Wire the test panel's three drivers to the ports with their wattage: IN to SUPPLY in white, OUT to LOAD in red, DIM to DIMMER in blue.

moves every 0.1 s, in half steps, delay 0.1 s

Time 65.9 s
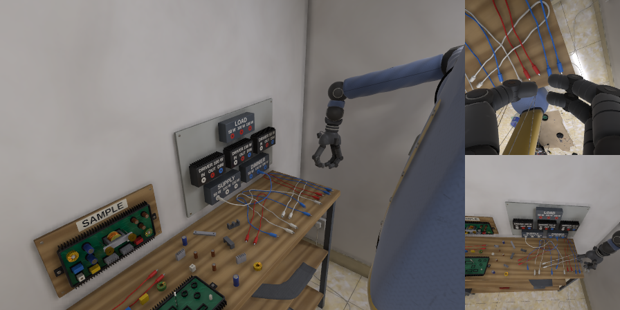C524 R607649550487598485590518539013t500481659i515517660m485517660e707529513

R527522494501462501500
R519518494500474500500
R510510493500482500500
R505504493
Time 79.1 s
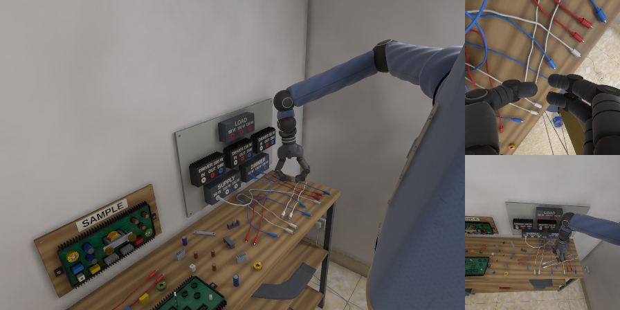C524 R564651521515598490598484489014t500481658i515517660m485517660e649522534

R538524473502434493500e483498502
R531524477503444494500
R523524481502454496500
R518522484502464496500
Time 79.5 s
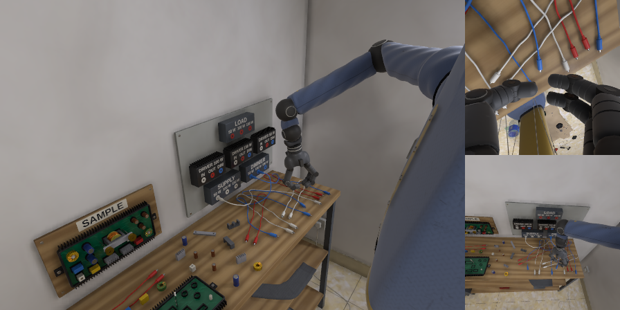C524 R571657517521598499593481532014t500481658i515517660m485517660e646522534

R513518488501476499500
R509512489501486499500
hold
R500500497500498500500
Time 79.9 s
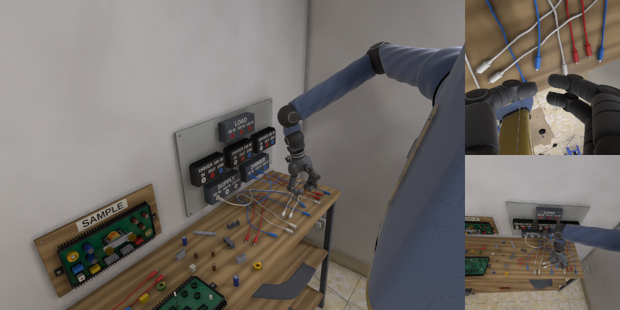C524 R573660515522598502588479543014t500481658i515517660m485517660e645524535

hold
R500496497
hold
hold
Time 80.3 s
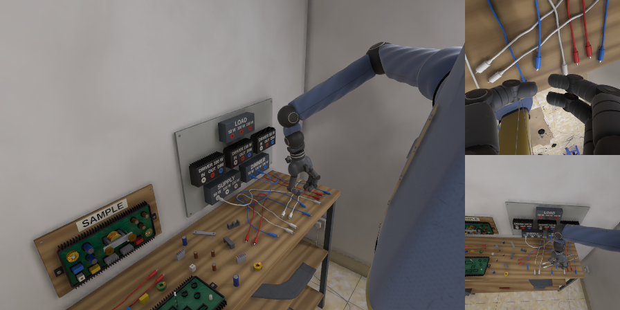C524 R573660515522598502588480543014t500481658i515517660m485517660e645524535

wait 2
R497508503
R497520508500502503500
R497532514498504504500
R495540518497504508500e518518499
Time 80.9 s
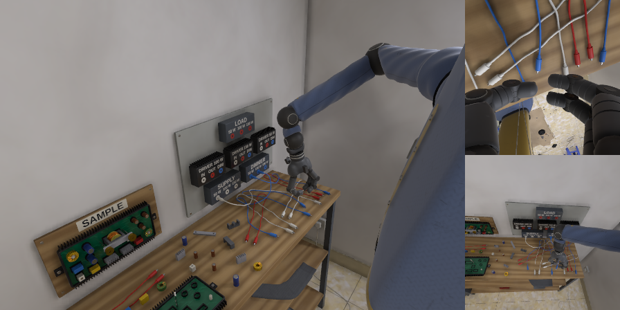C524 R572663517521598501588481543014t500481658i515517660m485517660e645526535

R497550517495506513500e523522498
R495554515495506513500
R498550510497504508500
R498542504
